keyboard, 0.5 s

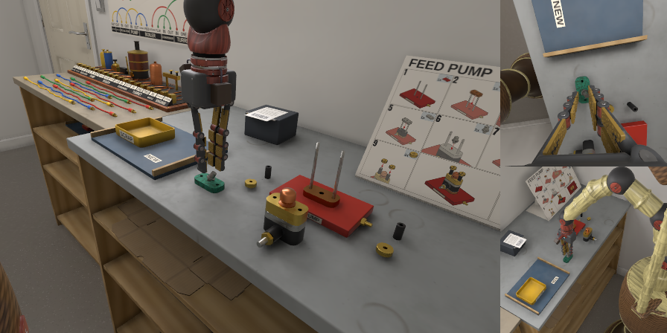R -67 276 567, 0 100 0, 75 0 66, 22. Camera 1194, 3 45 89, 100 -6 0

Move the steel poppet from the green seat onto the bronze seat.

> d1 f7 e35 z22
